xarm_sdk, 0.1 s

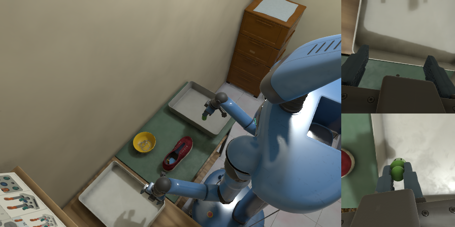R 408 -239 159, 34 1 -94, 1 -100 -1, 20. L 402 402 161, 29 17 -94, 95 5 31, 93. Base. Camera 103 633 1497, 31 -46 -83, -84 -54 -1
right.set_servo_cartesian([407.5, -239.0, 158.7, -179.5, -19.8, 0.3])
right.set_gripper_position(185)
left.set_servo_cartesian([401.6, 402.0, 161.3, 162.0, -8.6, 95.7])
left.set_gripper_position(842)
base.move(0.0, 0.0, 0.0)

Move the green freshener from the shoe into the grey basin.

right.set_servo_cartesian([405.7, -259.4, 117.5, -179.8, -20.0, 0.1])
right.set_gripper_position(0)
left.set_servo_cartesian([401.8, 402.0, 161.2, 162.0, -8.6, 95.7])
base.move(-0.1, -0.1, 0.0)
